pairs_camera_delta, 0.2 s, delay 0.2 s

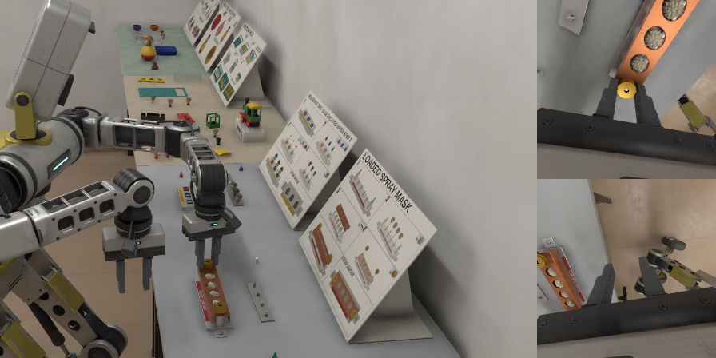R -263 206 1296, -8 91 41, -94 7 -33, 36. L -140 187 1516, -8 91 41, -87 14 -47, 25. Base. Camera 864, 7 -91 -41

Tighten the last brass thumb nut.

R: position x=+0 y=+0 z=+0 | L: position x=+1 y=+0 z=-1 grip=+15 | base forward=+0 left=+0 turn_left=+0.0
